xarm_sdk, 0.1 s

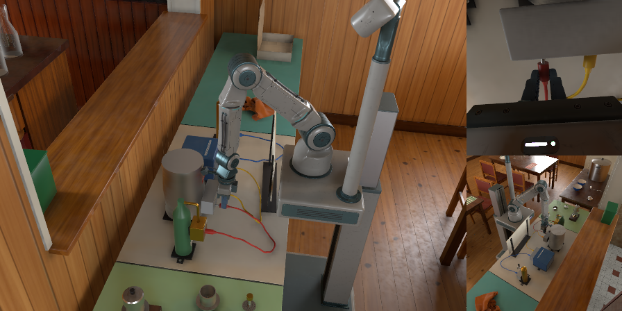R 378 110 836, 4 1 -100, 0 -100 -1, 16. Base. Camera 177 1398 2045, 11 -80 -60, -99 -15 3
arm.set_servo_cartesian([377.7, 110.5, 836.4, -179.5, -2.1, 0.2])
arm.set_gripper_position(122)
base.move(0.0, 0.0, 0.0)

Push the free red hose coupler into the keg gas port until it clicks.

arm.set_servo_cartesian([382.2, 109.9, 836.2, -179.6, -2.6, -0.1])
arm.set_gripper_position(3)
base.move(0.1, 0.0, 0.0)
